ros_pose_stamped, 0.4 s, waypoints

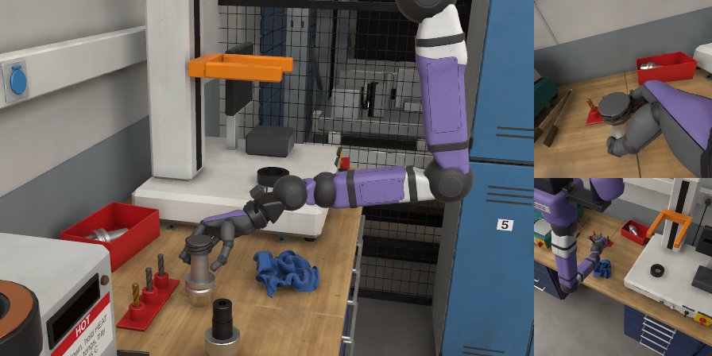R -158 398 99, -71 25 -65, 34 94 -1, 63, tips 15 8 122, 21 87 123, 4 86 123, -12 87 120, -27 87 105. Base. Camera -1194 22 662, 92 21 -33, 23 -97 2
pose: {position: {x: -0.1583, y: 0.3978, z: 0.0988}, orientation: {x: -0.158, y: -0.895, z: -0.069, w: 0.411}}
gripper: {position: 0.0628}
thumb: {thumb_x: 0.0149, thumb_y: 0.0084, thumb_z: 0.1218}
index: {index_x: 0.0207, index_y: 0.0865, index_z: 0.1231}
middle: {middle_x: 0.0042, middle_y: 0.0860, middle_z: 0.1228}
ring: {ring_x: -0.0122, ring_y: 0.0868, ring_z: 0.1197}
little: {little_x: -0.0274, little_y: 0.0866, little_z: 0.1051}
base: {forward: 0.0000, left: 0.0000, turn_left: 0.000}

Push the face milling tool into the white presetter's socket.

pose: {position: {x: -0.1582, y: 0.3977, z: 0.0990}, orientation: {x: -0.158, y: -0.895, z: -0.069, w: 0.411}}
gripper: {position: 0.0519}
thumb: {thumb_x: 0.0149, thumb_y: 0.0134, thumb_z: 0.1218}
index: {index_x: 0.0207, index_y: 0.0809, index_z: 0.1232}
middle: {middle_x: 0.0042, middle_y: 0.0775, middle_z: 0.1229}
ring: {ring_x: -0.0121, ring_y: 0.0800, ring_z: 0.1198}
little: {little_x: -0.0275, little_y: 0.0822, little_z: 0.1062}
